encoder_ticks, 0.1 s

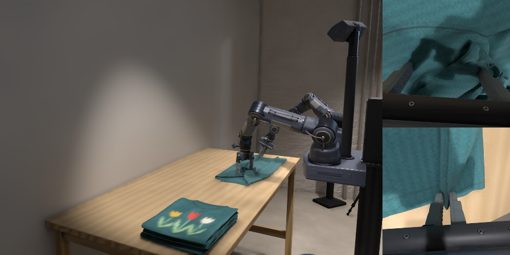R joints 52 56 30 83 -68 25 -77, 561 -447 26, 41 0 -91, 91 0 41, 10. L joints -1 75 28 75 -61 57 35, 530 8 24, 0 0 -100, -37 -93 0, 108. Torso joints 585. Base. Camera -111 1884 604, 47 -87 -16, -88 -48 0
2640,2689,2395,2997,1280,2330,1174,10,2037,2900,2370,2906,1353,2692,2444,108,585,0,0,2048

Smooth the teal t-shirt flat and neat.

2637,2693,2403,2984,1289,2344,1163,30,2037,2900,2370,2907,1353,2692,2445,108,585,0,0,2048
